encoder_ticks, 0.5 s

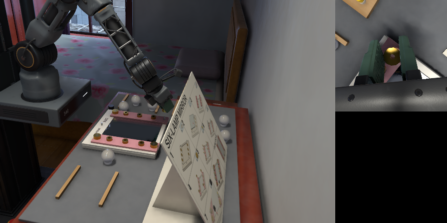R joints 9 31 110 59 32 76, 561 5 98, 39 40 -83, 71 -70 0, 23. Torso joints 440. Base. Camera 716 -966 599, -13 87 -47, 98 18 6
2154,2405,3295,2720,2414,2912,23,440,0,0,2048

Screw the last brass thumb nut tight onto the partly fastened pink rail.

2155,2434,3302,2772,2397,2850,14,440,0,0,2048
